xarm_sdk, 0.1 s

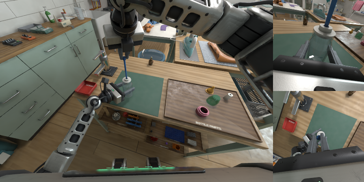R 462 42 264, 40 13 -91, 30 -95 0, 13. L 470 35 69, 65 -73 -20, -75 -66 0, 57. Base. Camera 116 -2 462, 63 -1 -78, -2 -100 0
right.set_servo_cartesian([462.3, 41.6, 263.5, -179.8, -24.7, 17.6])
right.set_gripper_position(104)
left.set_servo_cartesian([470.2, 34.9, 68.9, 179.5, -78.2, -48.1])
left.set_gripper_position(441)
base.move(0.0, 0.0, 0.0)

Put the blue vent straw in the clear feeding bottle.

right.set_servo_cartesian([462.3, 41.7, 242.5, -179.8, -24.6, 17.6])
right.set_gripper_position(0)
left.set_servo_cartesian([470.3, 35.1, 68.2, 179.8, -78.1, -48.4])
left.set_gripper_position(363)
